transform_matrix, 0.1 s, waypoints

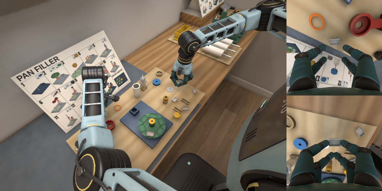R 410 -215 74, 0 0 -100, -98 -20 0, 26, tips 19 -20 131, 19 22 131, -19 5 132, -19 -7 131. L 606 147 55, 16 10 -98, -52 86 1, 40, tips 18 28 131, 19 -28 131, -19 -28 131, -19 28 131. Base. Camera 204 262 608, 43 -43 -79, -74 -67 -3
right matrix: 0.203 -0.979 0.001 0.410 -0.979 -0.203 0.005 -0.215 -0.004 -0.002 -1.000 0.074; gripper: 0.026; thumb: 0.019 -0.020 0.131; index: 0.019 0.022 0.131; middle: -0.019 0.005 0.132; ring: -0.019 -0.007 0.131
left matrix: -0.842 -0.516 0.159 0.606 -0.506 0.857 0.102 0.147 -0.189 0.006 -0.982 0.055; gripper: 0.040; thumb: 0.018 0.028 0.131; index: 0.019 -0.028 0.131; middle: -0.019 -0.028 0.131; ring: -0.019 0.028 0.131
base: 0.000 0.000 0.000

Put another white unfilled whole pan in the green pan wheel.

right matrix: 0.706 -0.709 -0.002 0.392 -0.709 -0.706 0.004 -0.164 -0.004 -0.002 -1.000 0.084; gripper: 0.011; thumb: 0.019 -0.015 0.130; index: 0.019 0.016 0.129; middle: -0.019 -0.004 0.127; ring: -0.019 0.003 0.127
left matrix: -0.843 -0.512 0.163 0.606 -0.502 0.859 0.101 0.147 -0.192 0.003 -0.981 0.056; gripper: 0.041; thumb: 0.018 0.029 0.131; index: 0.019 -0.029 0.131
